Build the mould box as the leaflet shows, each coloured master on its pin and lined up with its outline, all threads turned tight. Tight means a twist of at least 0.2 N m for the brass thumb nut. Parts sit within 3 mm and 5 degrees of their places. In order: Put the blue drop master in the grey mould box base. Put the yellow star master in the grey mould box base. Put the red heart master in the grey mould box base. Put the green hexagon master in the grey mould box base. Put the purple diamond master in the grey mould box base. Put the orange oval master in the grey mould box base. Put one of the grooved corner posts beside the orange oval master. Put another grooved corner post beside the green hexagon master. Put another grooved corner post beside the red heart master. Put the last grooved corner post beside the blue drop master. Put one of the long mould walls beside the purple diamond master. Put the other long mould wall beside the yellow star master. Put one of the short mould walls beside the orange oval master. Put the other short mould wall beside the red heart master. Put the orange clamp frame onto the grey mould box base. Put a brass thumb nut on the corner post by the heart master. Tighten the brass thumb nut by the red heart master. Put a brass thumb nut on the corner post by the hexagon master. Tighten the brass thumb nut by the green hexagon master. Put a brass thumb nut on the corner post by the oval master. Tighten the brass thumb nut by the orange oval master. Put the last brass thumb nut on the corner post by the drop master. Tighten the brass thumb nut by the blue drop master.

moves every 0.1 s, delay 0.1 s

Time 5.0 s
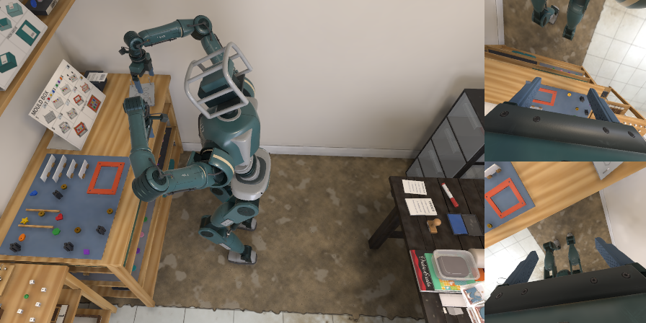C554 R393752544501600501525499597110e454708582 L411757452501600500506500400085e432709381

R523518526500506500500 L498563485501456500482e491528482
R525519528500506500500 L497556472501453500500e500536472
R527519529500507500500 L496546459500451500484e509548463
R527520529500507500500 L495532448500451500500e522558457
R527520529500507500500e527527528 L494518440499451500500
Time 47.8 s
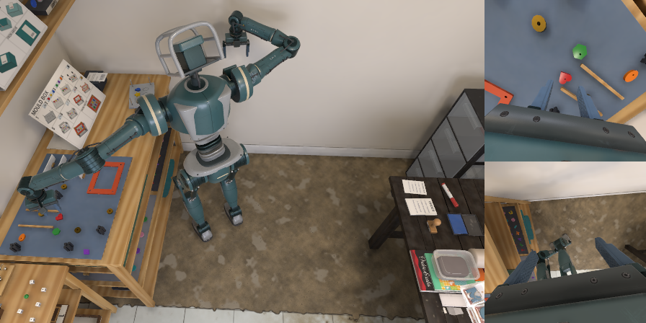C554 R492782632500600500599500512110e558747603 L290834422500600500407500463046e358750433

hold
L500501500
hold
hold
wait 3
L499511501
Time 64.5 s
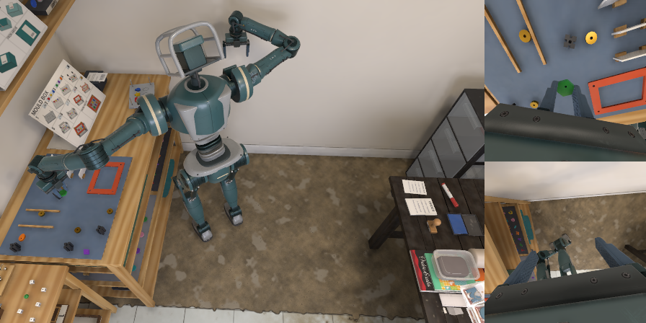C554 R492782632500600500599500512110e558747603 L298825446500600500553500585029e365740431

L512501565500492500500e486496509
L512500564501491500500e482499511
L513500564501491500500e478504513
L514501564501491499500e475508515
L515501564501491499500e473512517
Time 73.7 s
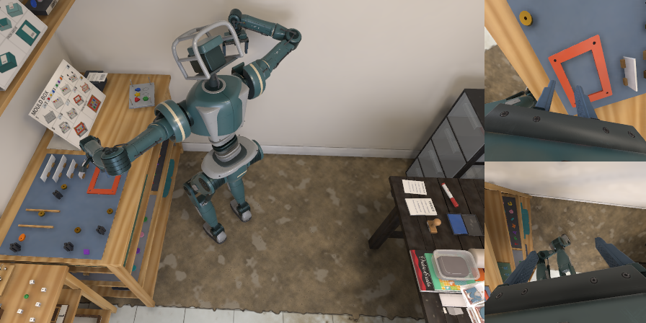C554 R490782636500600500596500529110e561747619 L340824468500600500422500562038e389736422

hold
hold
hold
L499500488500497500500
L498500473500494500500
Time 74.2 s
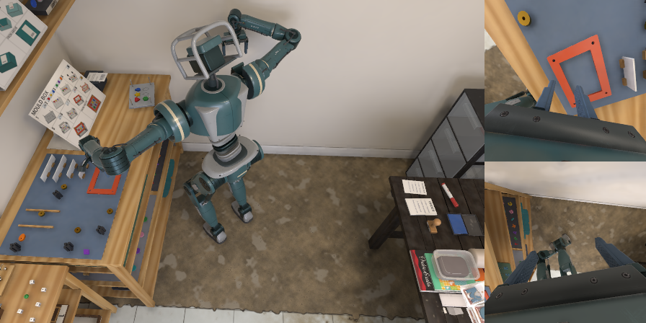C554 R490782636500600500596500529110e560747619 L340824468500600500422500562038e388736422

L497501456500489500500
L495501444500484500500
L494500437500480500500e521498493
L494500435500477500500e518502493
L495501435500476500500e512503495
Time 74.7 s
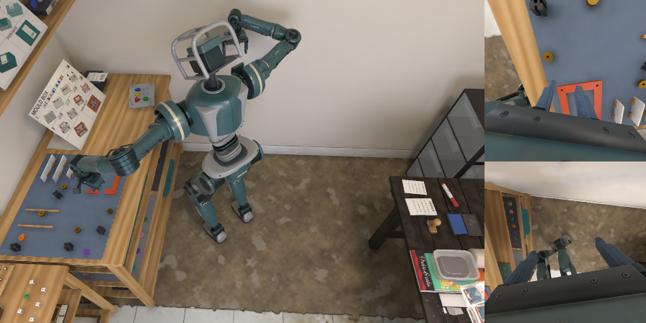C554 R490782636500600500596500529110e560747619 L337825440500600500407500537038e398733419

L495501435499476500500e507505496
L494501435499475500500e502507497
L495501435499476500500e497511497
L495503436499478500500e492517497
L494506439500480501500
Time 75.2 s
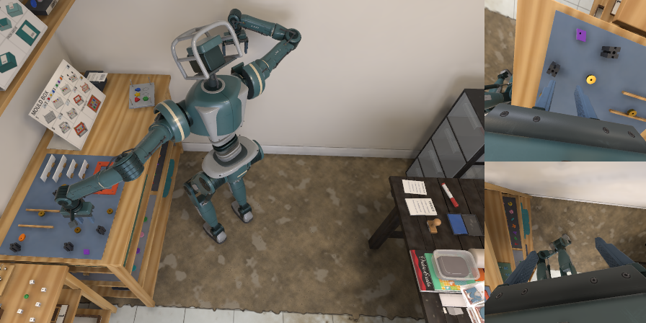C554 R490782636500600500596500529110e560747619 L334825404501600500400501491038e401737417

L495512450499484501500
L496516464499489500500
L497517481499494500500
L499515493
L500510498499499500500
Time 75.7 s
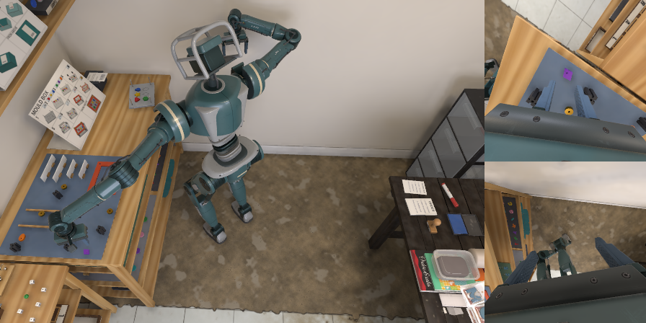C554 R490782636500600500596500529110e560747619 L333833384500600501405500469038e393749417

L499507501
hold
L500501500
hold
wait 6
L499510499
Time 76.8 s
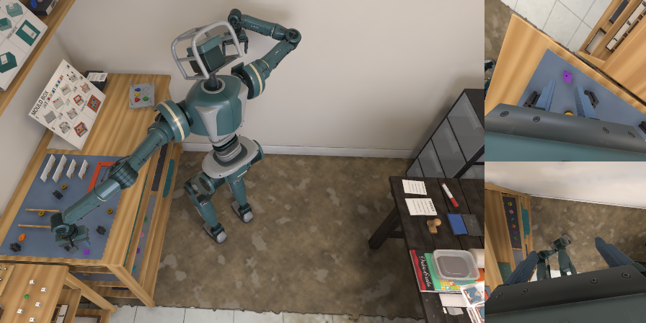C554 R490782636500600500596500529110e560747619 L333836383500600500405500468038e392750417

L498520498
L497525498
L498524499
L499517499
L499510500
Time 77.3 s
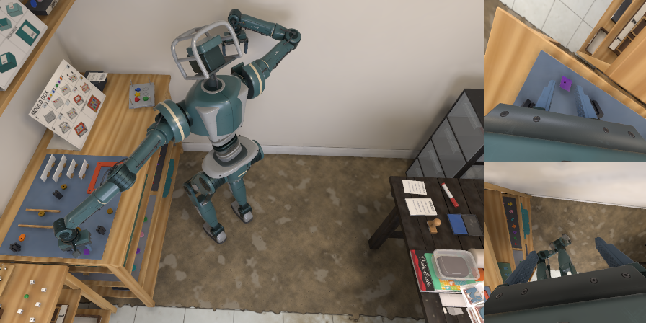C554 R490782636500600500596500529110e560747619 L332846383500600500405500468038e389757418

L500504500
L500501500
hold
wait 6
L500500500500500500462
hold
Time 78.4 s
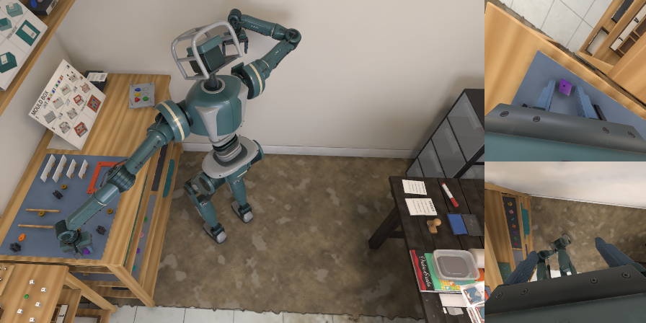C554 R490782636500600500596500529110e560747619 L332848383500600500405500468038e388759418

hold
hold
hold
hold
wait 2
L500487501
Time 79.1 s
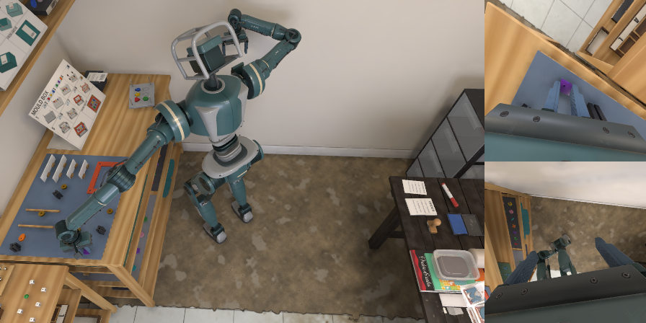C554 R490782636500600500596500529110e560747619 L332848383500600500405500468020e388759418

L500473501e510485496
L501461505500504500500
L500455514501509500500
L498462534501515500500
L497475554501521500500
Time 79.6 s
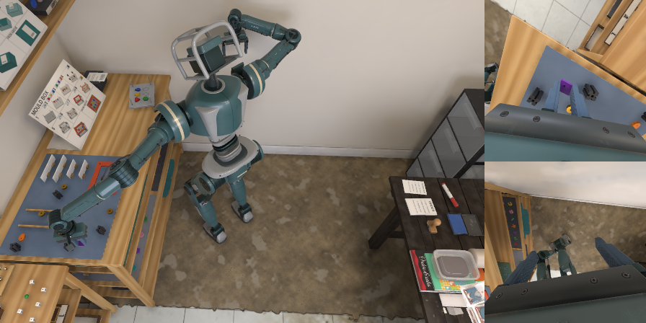C554 R490782636500600500596500529110e560747619 L331830387500600500403500477020e393748417

L496487564500527500500e510480501
L497495568500530499500e504488502
L496499569501531499500e498493503
L496500568501532500500e492496504
L496500569501533500500e488501504
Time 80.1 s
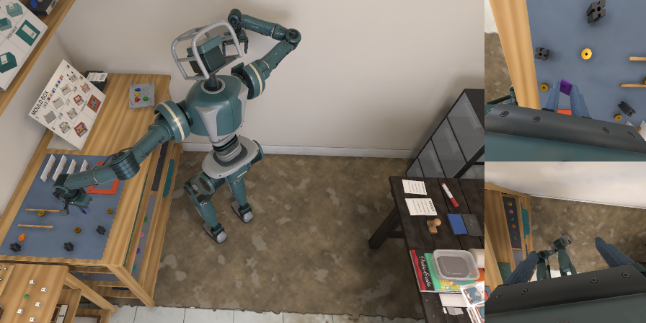C554 R490782636500600500596500529110e560747619 L329824423500600499405500531020e397738418

L497500569501532500500
L497500568501531500500
L497500568500530499500
L497500568500527499500
L496500564501523500500e469519514
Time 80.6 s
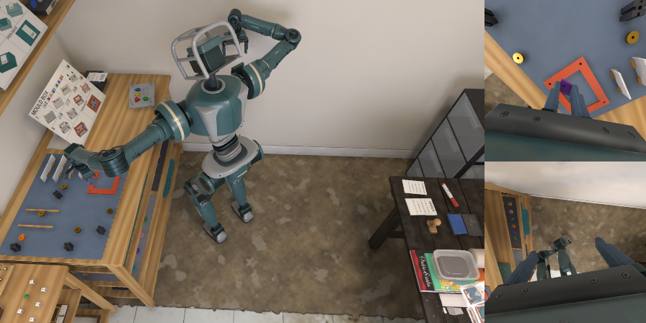C554 R490782636500600500596500529110e560747619 L328824461500600499440501580020e386739422

L497499552501517500500
L498499537501511500500
L500500519
L500500505500501500500
hold
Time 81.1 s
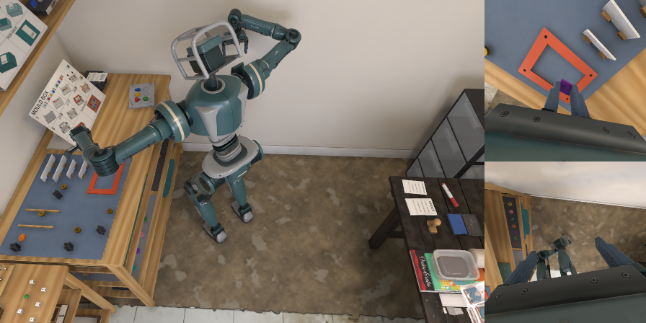C554 R490782636500600500596500529110e560747619 L327824482500600500460500591020e374747428

hold
L500500500 B500500499
B500500490
B500500475
B500500459
B500500446
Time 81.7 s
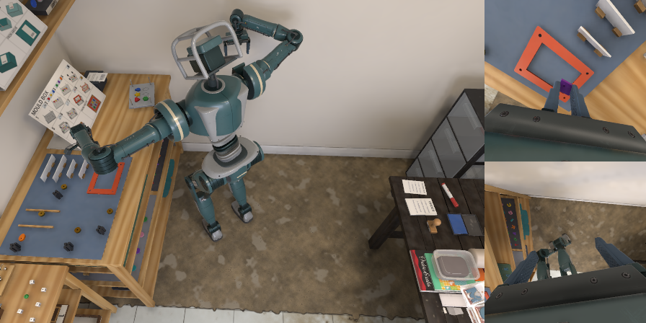C554 R494782635500600500597500526110e564747616 L326824487500600500463500593020e371747432

B500500438
B500500435
B500500438
B500500446
B499500459
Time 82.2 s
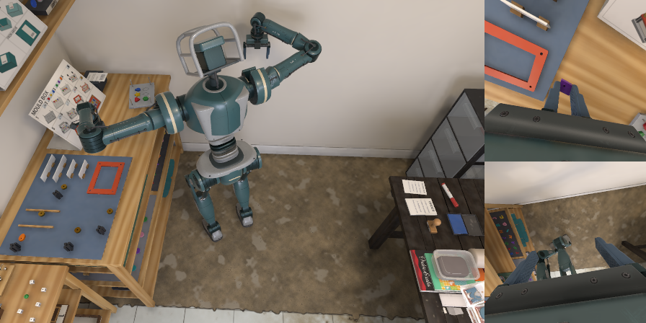C554 R521782627500600500600500503110e585747592 L323824521500600500485500599020e355747457

B499500475
hold
hold
L503500512500501500500 B500500500
L508500526500503500500
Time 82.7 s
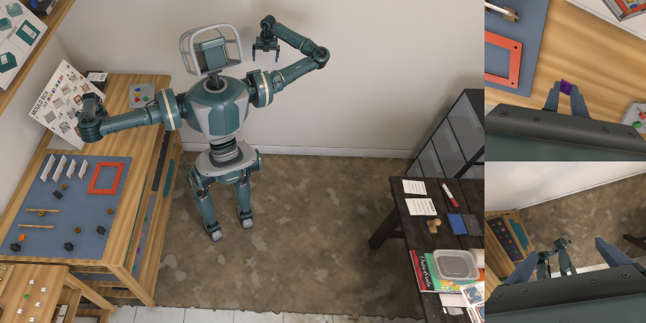C554 R530782623500600500600500494110e591747582 L324824534500600500493500600020e350747467

L513501542500505500500
L517501554500507500500
L520501560500509500500
L520501562500510500500
L520501563501510500500
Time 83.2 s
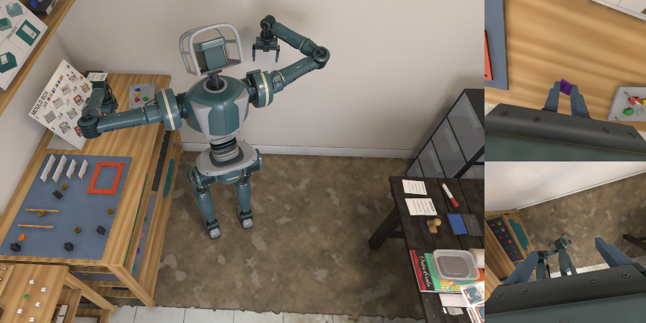C554 R531782623500600500600500494110e591747582 L332824558500600499505501600020e341759485

L520501563501511500500
L520501563501512501500e501521560
L521501562500512501500e507517563
L521500562500511500500e513515563
L521501562501510500500e518510562
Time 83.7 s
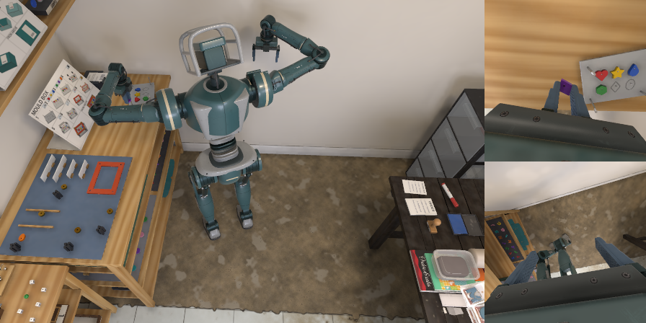C554 R531782623500600500600500494110e591747582 L342824593500600500526500597020e340774518

L520503562501510501500e523505561
L519506558501509501500e527503557
L515512545501506500500e525503544
L509519531501504500500e520504528
L504526515
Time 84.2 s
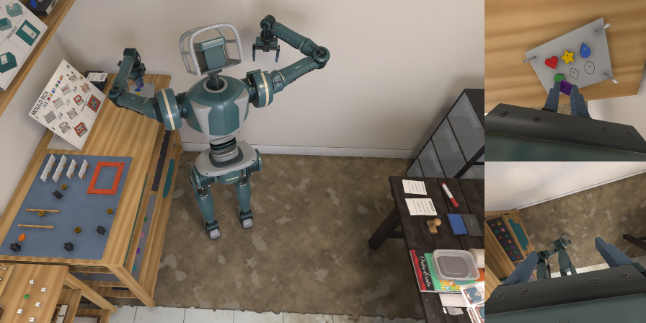C554 R531782623500600500600500494110e591747582 L352827624500600500542500591020e353777550

L501530504
L499526500
L499518499
L500511499
L500507500
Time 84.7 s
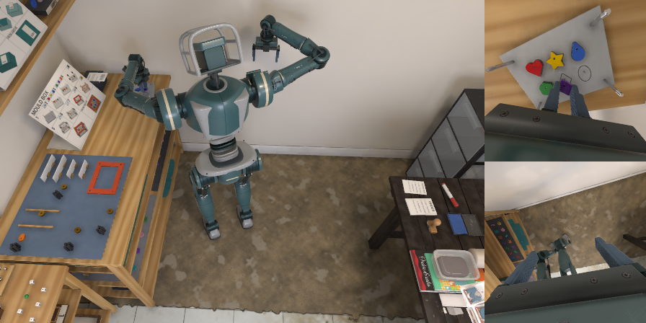C554 R531782623500600500600500494110e591747582 L353840628500600501543499590020e357782553

L500503500
L500501500
hold
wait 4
L500501500
L500503500500501500500
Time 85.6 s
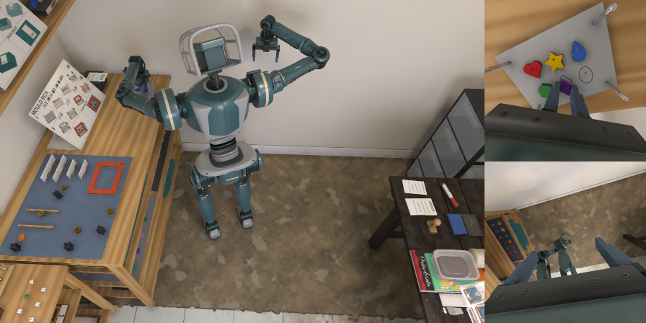C554 R531782623500600500600500494110e591747582 L353842628500600501543499590020e357783553

L500504500
L500505500
L500505500
L500505500
L500505500
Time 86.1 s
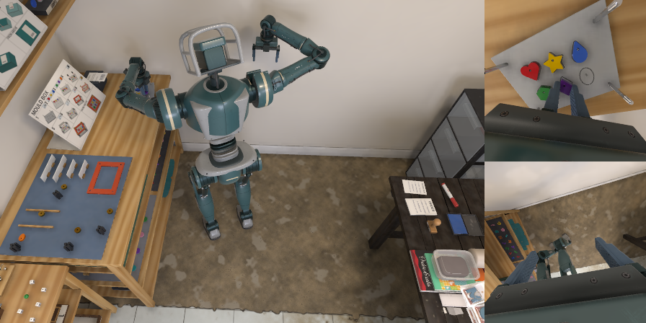C554 R531782623500600500600500494110e591747582 L353845628500600501544499590020e358783553

L500505500
L500503500
hold
L500501500
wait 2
L500501500500500500510
hold
